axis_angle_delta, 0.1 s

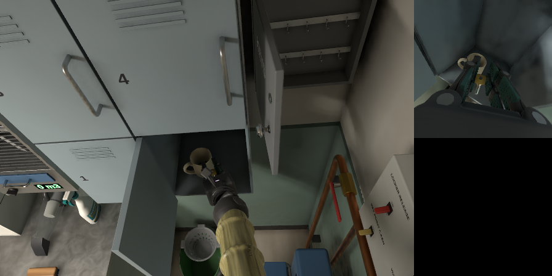R 700 353 189, 38 81 -45, 91 -42 0, 21. Camera 458 -79 981, 31 53 -79, 72 -67 -16

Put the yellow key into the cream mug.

position: 0.5 1.6 -0.1; rotation: -0.50 0.29 0.82 1.2; gripper: 1.1
